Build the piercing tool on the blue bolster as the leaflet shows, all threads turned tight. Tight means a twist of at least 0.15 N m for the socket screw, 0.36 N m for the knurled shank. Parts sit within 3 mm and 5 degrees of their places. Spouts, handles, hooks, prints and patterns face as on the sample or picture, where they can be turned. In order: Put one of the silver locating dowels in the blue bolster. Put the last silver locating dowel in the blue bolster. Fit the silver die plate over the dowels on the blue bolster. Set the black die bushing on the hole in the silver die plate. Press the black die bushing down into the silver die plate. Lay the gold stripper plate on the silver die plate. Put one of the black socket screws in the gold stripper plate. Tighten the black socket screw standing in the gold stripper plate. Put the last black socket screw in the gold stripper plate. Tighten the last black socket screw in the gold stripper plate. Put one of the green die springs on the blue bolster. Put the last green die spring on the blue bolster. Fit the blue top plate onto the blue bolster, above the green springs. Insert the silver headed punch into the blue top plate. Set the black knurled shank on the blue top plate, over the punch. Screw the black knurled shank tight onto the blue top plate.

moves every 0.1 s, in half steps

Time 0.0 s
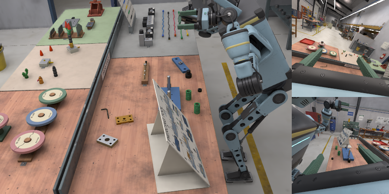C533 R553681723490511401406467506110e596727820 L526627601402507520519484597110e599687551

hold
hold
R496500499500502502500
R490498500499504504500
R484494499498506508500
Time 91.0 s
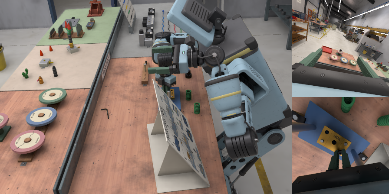C533 R510739619501600500560500420010e512690695 L492627503402508516514484598110e566687457

R500500500502610500500
R500500500500610500500
R500500500500610500500
R500500500502610500500
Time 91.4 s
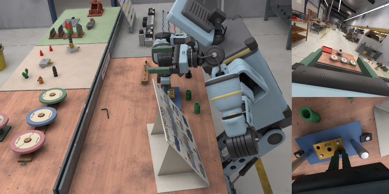C533 R510740619501600500481500402010e512691695 L492627503402507516514484598110e567687457

R500500500502610500500
R500500500502610500500
R500500500502610500500e500498498
R500500500502610500500
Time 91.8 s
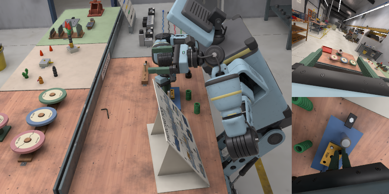C533 R510740619502600500415501447010e512692695 L492627503402507516514484598110e567687457

R500500500502610500500
R500500500502610500500
R500500500502610500500
R500500500502610500500
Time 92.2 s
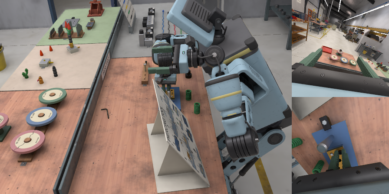C533 R510740619501600500404501527010e512693695 L492627503402507516514484598110e566687457

R500500500502610500500
R500500500502610500500e499498496
R500500500502610500500
R500500500502610500500
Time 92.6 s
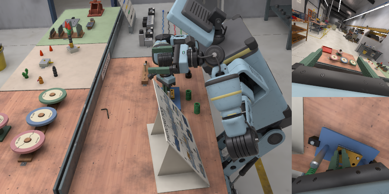C533 R510740619501600500455501589010e512694695 L492627503402507516514484598110e566687457

R500500500502610500500
R500500500502610500500
R498500500502610500500
R498500500502610500500
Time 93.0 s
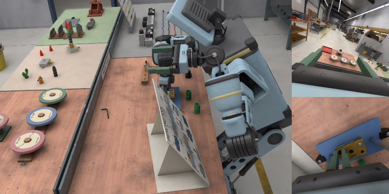C533 R510740619501600500535500594010e512696695 L492627503402507516514484598110e566687457

R498500500502610500500e499500496
R498500500502610500500
R500500500502602500500
R500500500502564500500
